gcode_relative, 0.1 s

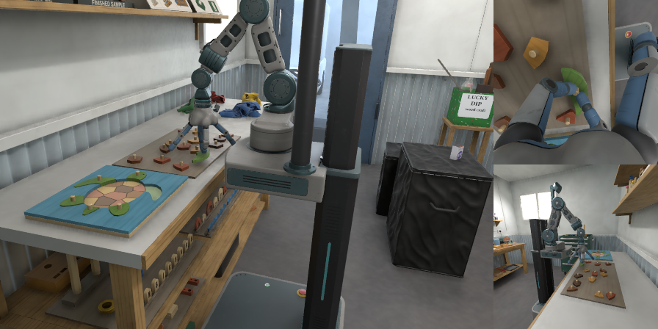R 343 -109 859, 0 0 -100, -57 82 0, 5, tips 0 -11 156, 118 0 143, 0 13 156, -119 0 143. Base. Camera -183 1101 1309, 26 -89 -36, -96 -29 3

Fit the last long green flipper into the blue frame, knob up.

G91 G1 X2.0 Y12.6 Z5.6 A0.0 B0.0 C1.8 S0.0
M100 (index) -2.2 0.0 1.4
M100 (ring) 2.3 0.0 1.9
